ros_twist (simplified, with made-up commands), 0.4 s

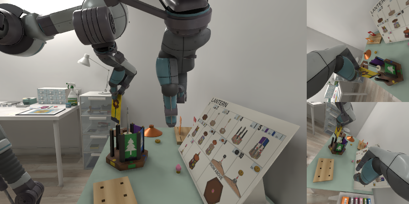R 720 -401 285, 1 0 -100, 26 97 0, 3, tips 22 41 153, 24 75 155, 9 54 93. L 570 -120 287, -27 37 -89, -63 -77 -13, 0, tips 22 -46 153, 25 -63 154, 9 -56 79. Base. Camera 657 -726 371, 7 98 -18, 100 -7 2

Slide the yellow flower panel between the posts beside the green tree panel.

right_twist: {linear: {x: 0.000, y: 0.000, z: 0.000}, angular: {x: 0.00, y: 0.00, z: 0.00}}
right_gripper: {position: 0.004}
right_thumb: {thumb_x: 0.000, thumb_y: 0.000, thumb_z: 0.000}
right_index: {index_x: 0.000, index_y: 0.000, index_z: 0.000}
right_middle: {middle_x: 0.000, middle_y: 0.000, middle_z: 0.000}
left_twist: {linear: {x: 0.000, y: -0.001, z: -0.062}, angular: {x: 0.01, y: 0.01, z: 0.05}}
left_gripper: {position: 0.000}
left_thumb: {thumb_x: 0.000, thumb_y: 0.000, thumb_z: 0.000}
left_index: {index_x: 0.000, index_y: 0.000, index_z: 0.000}
left_middle: {middle_x: 0.000, middle_y: 0.000, middle_z: 0.000}
cmd_vel: {linear: {x: 0.000, y: 0.000}, angular: {z: 0.000}}
